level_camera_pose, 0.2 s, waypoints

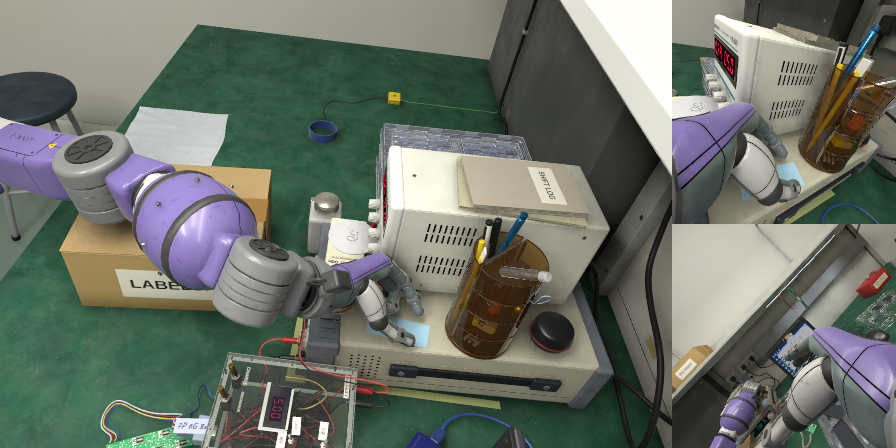R -536 332 185, 75 7 66, 66 -12 -74, 96, tips 15 -12 123, 21 106 124, 4 106 125, -13 107 122. L 133 505 375, 70 67 -24, -34 1 -94, 18, tips 15 -24 124, 16 -70 125, 6 -43 74, -10 -40 66. Camera 1385, 6 68 73, 100 -8 0
R366583296575507566566488426096t500500500i500500500m500500500r500500500 L533626344570567476466501406018t500500500i500500500m500500500r500500500

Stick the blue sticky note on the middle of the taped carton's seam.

L535629343570567476466501406008t501492499i500507499m500500497r500499498
